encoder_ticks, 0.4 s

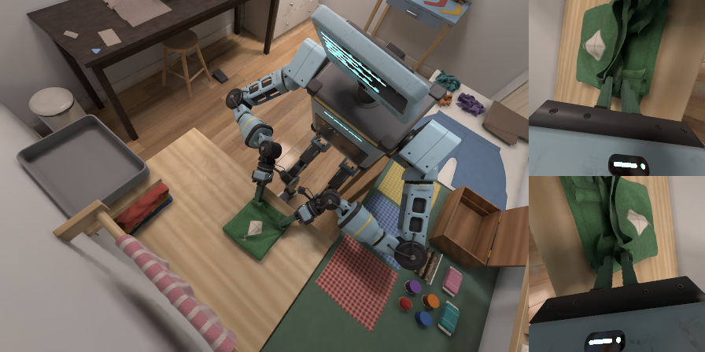R joints 66 40 -67 128 14 -63 -23, 478 -67 799, 65 43 -63, 68 4 73, 16. L joints 80 41 -85 130 8 -69 0, 470 74 797, 70 -33 -63, -68 -6 -73, 16. Torso joints 373. Base. Camera 817 129 1709, -42 -24 -87, -70 70 14
2800,2503,1289,3500,2209,1331,1789,16,2963,2517,1080,3522,2134,1261,2045,16,373,0,0,2048

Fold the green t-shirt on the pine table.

2782,2550,1296,3554,2217,1322,1798,16,2949,2559,1081,3581,2130,1246,2050,17,373,0,0,2048
